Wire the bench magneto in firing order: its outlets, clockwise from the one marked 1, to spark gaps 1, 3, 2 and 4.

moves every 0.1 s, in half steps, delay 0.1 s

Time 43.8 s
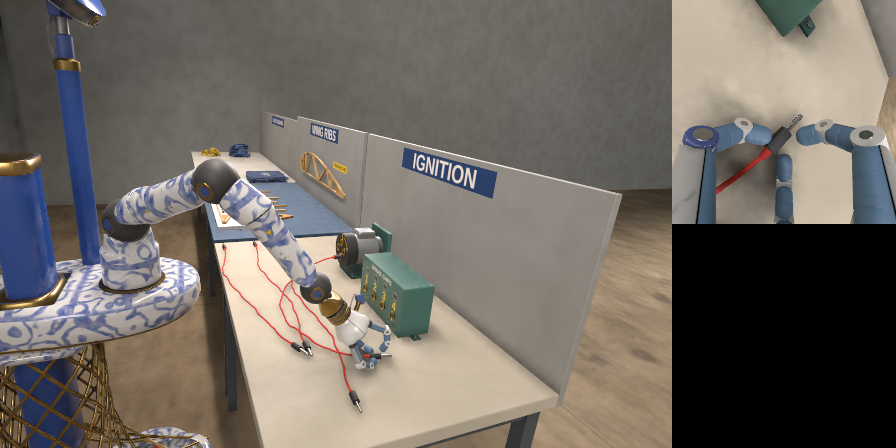C517 R538650464566575506546467417029t500477633i519511632m481512633e441545459

hold
Rm499499500
hold
Rt500503500i498499500m502497500
Rt500505500i496498500m504497500
R500506500
R500506500t500504500i496497500m504497500
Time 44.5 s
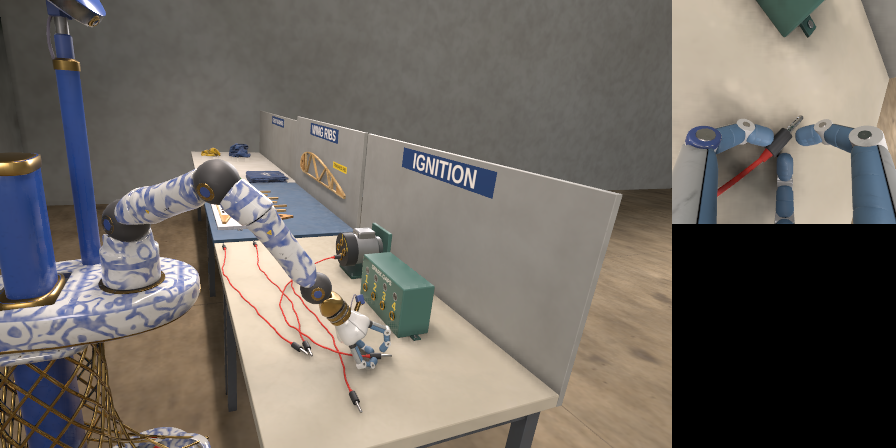C517 R538650464566575506546467418023t500481632i517510632m484511632e441545460

Rt500503500i496497500m503497500
R500506500t500503500i496497500m503496500
Rt500499500i499499499m501498499
Rt500502498i496498497m504495496
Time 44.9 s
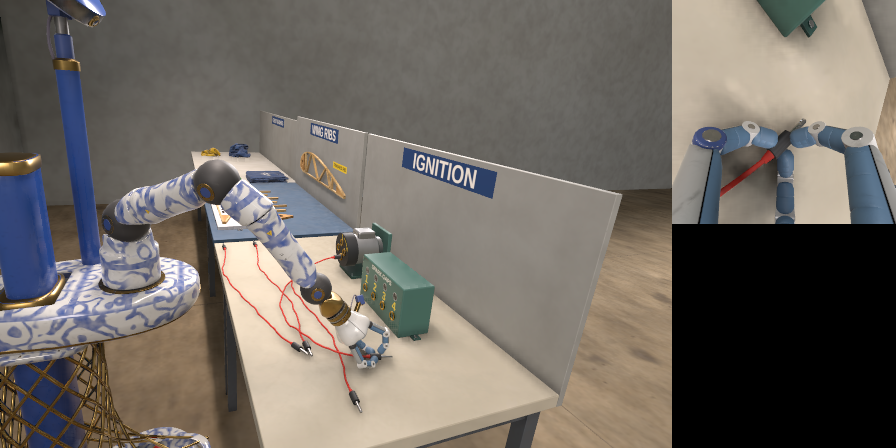C517 R538650464566575506546467417015t500484632i513507632m487510633e441545460

R502502502t500505496i493496494m508493493
R500488502t500506496i492496494m508493493
R500470504t500508496i494496496m509491493
R497450514500498500500t500505497i500500502m506493495
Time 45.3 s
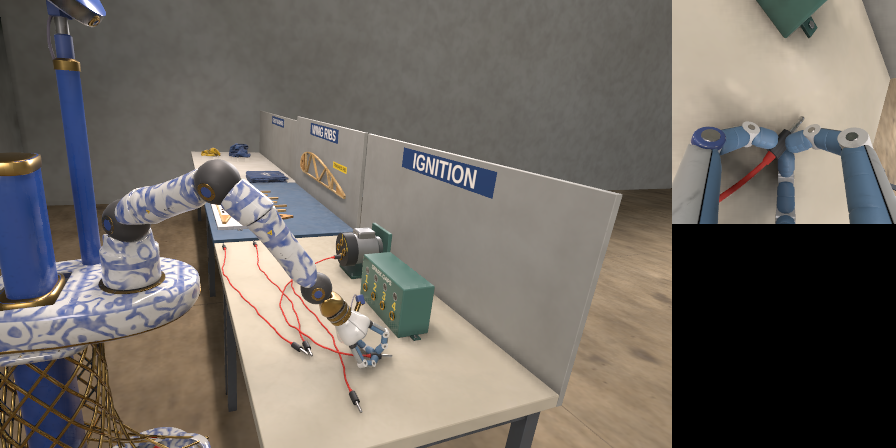C517 R538648465566575506546467417011t500484632i507504627m488510632e440543460

R491438531500496500500t500506497i503501504m506492495
R476448558500492500500i503502505
R459466580500488498500i501501502
R450482589500486498500
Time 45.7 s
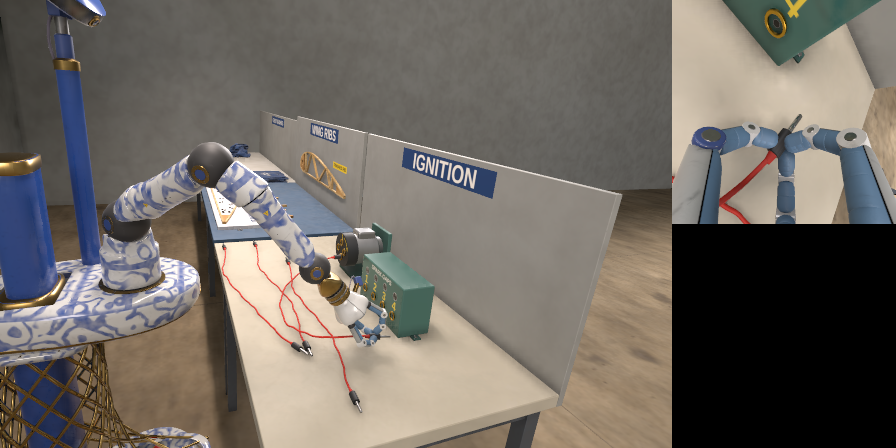C517 R534637474566575509549467419012t500484632i509505630m489510632e436532466

R446492591500486500500t500506496i497498498m506491493
R446496591500486500500i499499499m505491494e493464566
R448500591500486498500e495470566
R453502598500486498500e497480562
